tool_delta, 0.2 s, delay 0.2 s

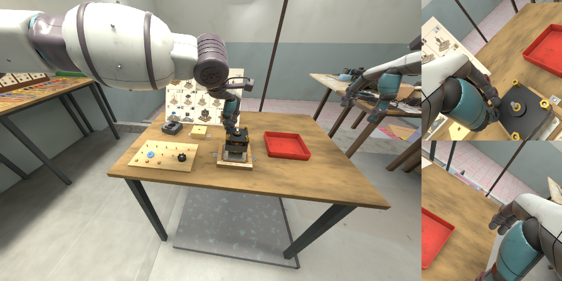R 489 199 427, 0 100 -1, 13 1 99, 90, tips 22 3 153, 34 113 155, 9 113 154. L 67 278 458, -1 100 0, -45 0 -89, 0, tips 22 -48 152, 34 -70 155, 9 -67 154. Base. Head 4 38. Camera 419, 0 61 79, 100 0 0

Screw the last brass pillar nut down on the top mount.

R500500500500500500501t500500500i500500500m500500500 L497500501500501568500t500495498i499506498m500504498 B500500500
